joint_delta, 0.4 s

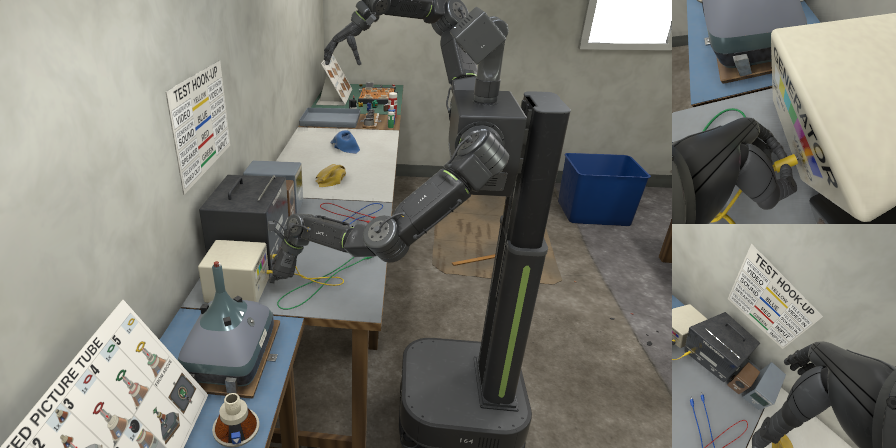R joints -11 141 44 100 120 -71 43, 464 -205 594, 0 0 -100, 100 0 0, 81, tips 13 -10 103, 18 89 104, 3 90 105, -11 90 102, -24 88 86. L joints 46 24 -60 67 29 -67 151, 640 166 40, 53 -48 -70, 1 -82 57, 1, tips 14 -30 90, 15 -49 92, 5 -38 53, -9 -36 47, -19 -35 43. Torso joints 741. Base. Camera 256 1407 911, 13 -87 -48, -99 -14 -1

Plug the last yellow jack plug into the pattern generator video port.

R498501500499500501499500 L506494503482502510490499t505480487i505521485m500500500r500500500l500500500 B500500500
